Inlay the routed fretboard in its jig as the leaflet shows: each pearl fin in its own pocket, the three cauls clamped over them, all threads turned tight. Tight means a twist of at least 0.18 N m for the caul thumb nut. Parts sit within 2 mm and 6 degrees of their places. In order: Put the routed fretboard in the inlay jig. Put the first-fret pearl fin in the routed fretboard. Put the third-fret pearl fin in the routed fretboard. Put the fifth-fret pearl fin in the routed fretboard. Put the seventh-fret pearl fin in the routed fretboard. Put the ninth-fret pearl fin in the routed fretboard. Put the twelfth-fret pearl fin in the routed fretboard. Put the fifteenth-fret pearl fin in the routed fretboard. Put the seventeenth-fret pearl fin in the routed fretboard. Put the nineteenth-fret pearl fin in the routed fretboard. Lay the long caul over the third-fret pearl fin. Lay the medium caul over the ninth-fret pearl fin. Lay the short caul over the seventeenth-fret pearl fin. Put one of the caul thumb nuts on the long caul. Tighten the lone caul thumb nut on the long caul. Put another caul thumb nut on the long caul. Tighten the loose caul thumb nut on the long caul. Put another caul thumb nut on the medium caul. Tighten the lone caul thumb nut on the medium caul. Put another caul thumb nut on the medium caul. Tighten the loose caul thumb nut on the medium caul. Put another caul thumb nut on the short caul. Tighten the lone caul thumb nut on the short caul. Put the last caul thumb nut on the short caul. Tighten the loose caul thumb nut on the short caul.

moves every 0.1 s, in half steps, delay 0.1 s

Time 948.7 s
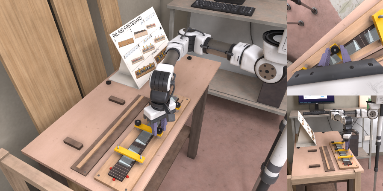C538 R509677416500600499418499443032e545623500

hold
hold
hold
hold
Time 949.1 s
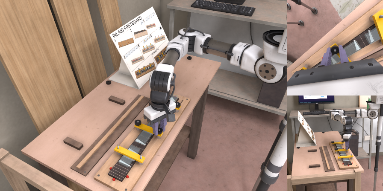C538 R510677416500600499418499443024e545623500

hold
R498500499500508500500
R498500499500548500500
R498500499500590500500
R498500499500610500500e501506503
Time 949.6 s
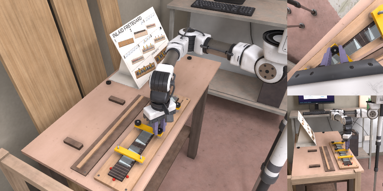C538 R510677416500600499410500456023e545623500

R498500499500614500500
R498500499500614500500
R498500499500614500500
R498500499500616500500e501506503
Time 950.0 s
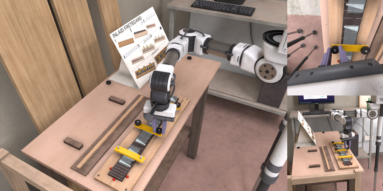C538 R510677416500600499407500536023e545623500

R498500499500616500500
R498500499500614500500
R498500499499614502500
R496500498499614502500e500506500
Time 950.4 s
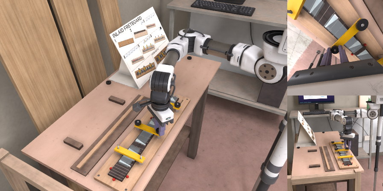C538 R510677416500600500465500594023e545623500

R498500499500616500500
R498500499498616499500
R497500501497614501500
R497500501499614502500e502508501
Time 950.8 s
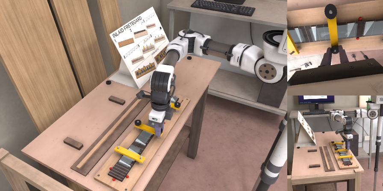C538 R510677416500600500547500588023e545624500

R497500501500616500500
R498500499500616500500
R498500499500608500500
R498500499500568500500
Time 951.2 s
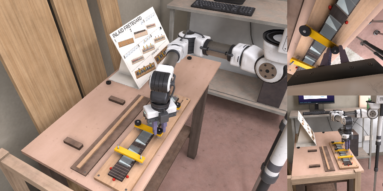C538 R510677416500600500597500523025e545625500

R498500499500526500500
hold
R498500499499502502500
hold
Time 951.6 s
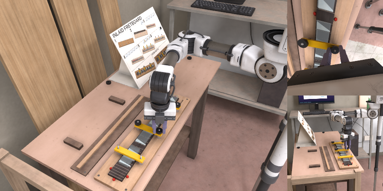C538 R510677416500600500600500493025e544625500

hold
R498500499500500500514
hold
hold
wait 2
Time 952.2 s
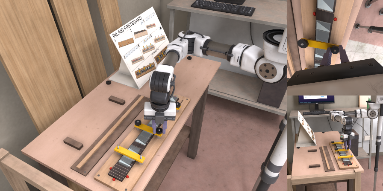C538 R510677416500600500600500493025e544625500

hold
hold
hold
R502482505500496500500
R506462518500492500500
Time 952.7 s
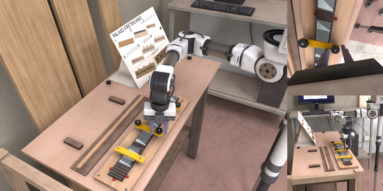C538 R509677416500600500600500493039e544625500

R520454551500488500500e538486539
R531458586500482500500e571484568
R541474610500480500500
R546490620500480500500
